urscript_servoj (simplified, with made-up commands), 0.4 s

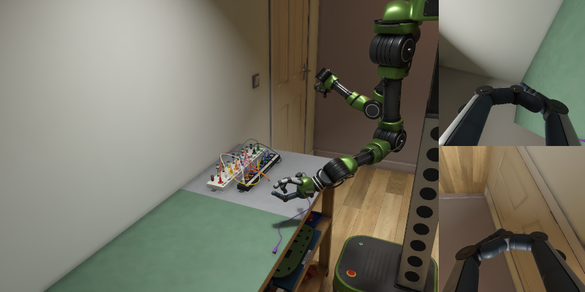R joints 15 7 113 -56 -102 -37, 533 -502 1064, 56 -65 -52, 83 48 28, 0, tips 0 -18 146, 12 -22 97, -12 20 146. L joints 66 -16 106 37 -46 -39, 378 612 971, 77 63 9, 14 -4 -99, 0, tips 0 17 146, 12 21 97, -12 -20 147. Torso joints 685. Base. Camera -47 1650 1624, 50 -78 -39, -86 -51 -7
right: servoj([0.2587, 0.1275, 1.9763, -0.9714, -1.7780, -0.6517])
right: rq_move(255)
right: set_thumb([0.000, -0.018, 0.146])
right: set_index([0.012, -0.022, 0.097])
right: set_middle([-0.012, 0.020, 0.146])
left: servoj([1.1493, -0.2720, 1.8557, 0.6517, -0.8104, -0.6825])
left: rq_move(255)
left: set_thumb([0.000, 0.017, 0.146])
left: set_index([0.012, 0.021, 0.097])
left: set_middle([-0.012, -0.020, 0.147])
set_torso([0.685])
set_base([0.000, 0.000, 0.0000])

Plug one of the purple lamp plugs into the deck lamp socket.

right: rq_move(254)
right: set_index([0.012, -0.021, 0.097])
right: set_middle([-0.012, 0.020, 0.147])
left: servoj([1.1241, -0.2614, 1.7950, 0.6141, -0.7362, -0.3025])
left: set_index([0.012, 0.021, 0.098])
set_base([0.000, 0.000, -0.0003])
